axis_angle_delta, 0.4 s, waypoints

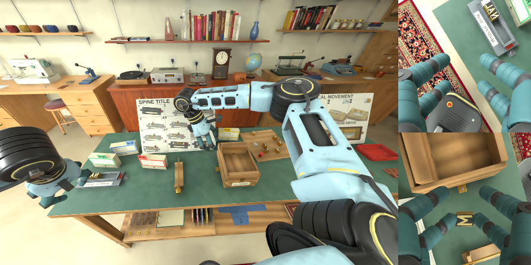R 454 -280 179, -30 -36 -88, -77 64 0, 32, tips 19 -24 131, 19 24 131, -19 17 130, -19 -17 130. L 476 196 220, 39 26 -88, 55 -84 0, 32, tips 19 24 131, 19 -24 131, -19 -24 131, -19 24 131. Base. Head -29 40. Camera 129 -41 580, 67 -37 -64, -48 -88 0

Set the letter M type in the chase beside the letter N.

right position: -0.1 -0.3 -0.1; rotation: 0.93 -0.37 0.06 0.2; gripper: 3.2; thumb: 0.0 0.0 0.0; index: 0.0 0.0 -0.1; middle: 0.0 -1.4 -0.6; ring: 0.0 1.4 -0.6
left position: -0.1 -0.3 0.1; gripper: 3.2; index: 0.0 0.0 0.0; middle: 0.0 0.0 0.0; ring: 0.0 0.0 0.0
base: 0.8 1.5 0.8
